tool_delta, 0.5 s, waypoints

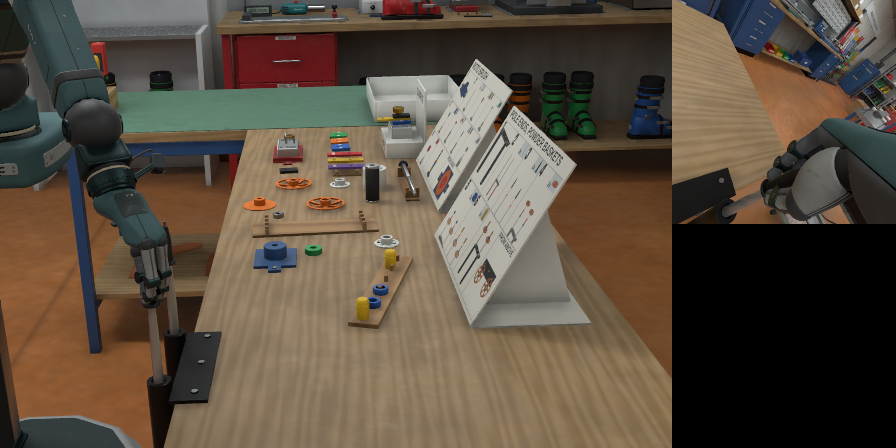R -258 476 1103, 1 100 -3, 55 -3 -83, 6, tips 14 34 125, 24 55 125, 6 55 125. Base. Camera 631, -1 33 94, 100 2 0

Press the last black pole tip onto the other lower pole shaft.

R500499486500500500494t502508498i498493498m500497499 B500500500
